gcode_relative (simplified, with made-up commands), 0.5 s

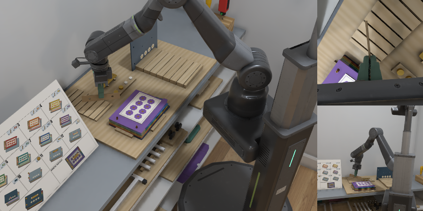R 370 477 897, -10 10 -99, 95 -27 -12, 2. Base. Camera -764 841 1961, 63 -35 -69, -49 -87 -1

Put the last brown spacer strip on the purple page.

G91 G1 X-87.5 Y-57.2 Z0.7 A-0.1 B7.3 C-29.7 S0.1
